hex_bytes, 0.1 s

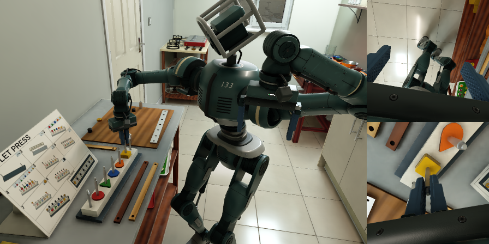R -246 615 971, 0 100 0, -78 0 -62, 9. L 212 316 564, 0 100 0, -96 0 29, 110. Base. Camera 740, 1 47 88, 100 -3 0

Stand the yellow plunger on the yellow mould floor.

7FE80081F800800800FFF800800800800800800000800800800
